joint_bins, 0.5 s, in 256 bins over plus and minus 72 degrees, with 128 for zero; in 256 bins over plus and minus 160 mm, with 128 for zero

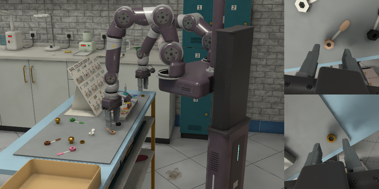R joints -3 57 22 67 0 33 -1, 539 -164 63, 1 0 -100, 7 -100 0, 44. L joints 38 14 66 93 4 7 -35, 275 357 69, 1 -1 -100, 14 -99 1, 48. Torso joints 824. Base. Camera -841 1406 698, 63 -71 -31, -75 -66 -1

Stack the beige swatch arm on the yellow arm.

128 128 128 128 128 128 128 120 129 129 129 126 128 128 128 131 128 128 128 128
